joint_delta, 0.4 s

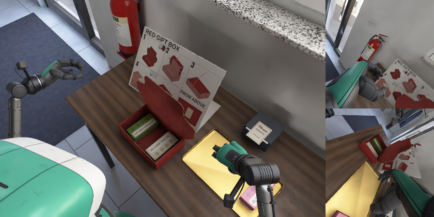R joints 15 64 3 124 82 -78 -46, 434 -279 164, 31 -17 -93, 32 95 -7, 70, tips 15 4 124, 23 89 125, 6 89 125, -10 40 66, -22 39 59. L joints 2 25 38 125 66 -67 55, 475 358 253, 56 -77 -31, -81 -59 2, 30, tips 15 -25 124, 24 -69 125, 6 -70 126, -10 -40 66, -22 -39 59. Torso joints 285. Base. Camera 72 -257 925, 49 30 -82, 49 -87 -3

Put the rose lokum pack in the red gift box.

R300431701418524525282499t500499500i500500500m500500500r500500500l501500499 L499499499500499501500501t500501500i500500501m500500500r500500500l500500500
